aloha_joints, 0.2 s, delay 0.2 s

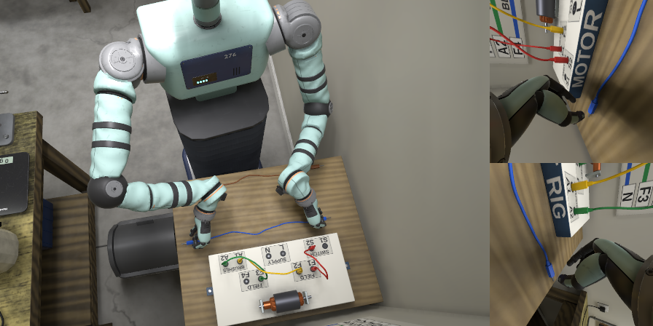R joints 75 38 -107 105 69 -113 127, 438 -200 910, -2 -58 -81, 100 -2 0, 12, tips 13 22 104, 13 57 105, 5 36 62. L joints 22 18 -32 97 12 -103 49, 491 213 909, 7 59 -81, -99 13 0, 12, tips 13 -22 104, 13 -57 105, 5 -36 62. Torso joints 359. Base. Camera 629 -111 2032, -33 12 -94, 30 96 2
[0.392, 0.308, -0.556, 1.700, 0.211, -1.796, 0.853, 0.15, 0.013, -0.022, 0.104, 0.013, -0.057, 0.105, 0.005, -0.036, 0.062, 1.313, 0.662, -1.861, 1.835, 1.208, -1.964, 2.212, 0.15, 0.013, 0.022, 0.104, 0.013, 0.057, 0.105, 0.005, 0.036, 0.062, 0.359, 0.000, 0.000, 0.000]

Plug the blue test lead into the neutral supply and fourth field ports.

[0.388, 0.312, -0.556, 1.703, 0.212, -1.793, 0.852, 0.15, 0.013, -0.022, 0.105, 0.013, -0.057, 0.106, 0.005, -0.036, 0.063, 1.312, 0.655, -1.859, 1.829, 1.211, -1.965, 2.211, 0.15, 0.013, 0.022, 0.104, 0.013, 0.056, 0.105, 0.005, 0.036, 0.063, 0.359, 0.000, 0.000, 0.000]
